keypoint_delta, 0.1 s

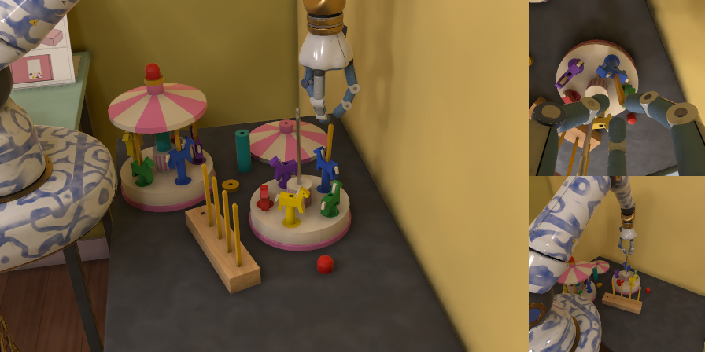R 87 551 1047, 3 100 -4, 63 -5 -78, 19, tips 0 -17 147, 16 9 147, -15 9 147. Base. Camera 759, -2 55 84, 100 4 0

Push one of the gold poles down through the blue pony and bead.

R509499490500499500489502514t500504500i496498500m504497500 B500500500
